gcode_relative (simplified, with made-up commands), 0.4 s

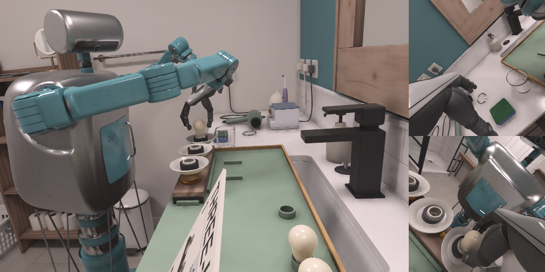R 424 54 149, -1 1 -100, -99 -12 1, 52, tips 15 13 124, 24 80 126, 6 81 126. L 428 334 227, 0 0 -100, -100 0 0, 96, tips 15 12 123, 21 -106 124, 4 -106 125. Base. Camera 567 -836 368, -14 95 -28, 99 11 -9

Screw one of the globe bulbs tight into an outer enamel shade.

T1 G91 G1 X0.0 Y0.0 Z0.0 A0.1 B0.0 C2.7 S52.3
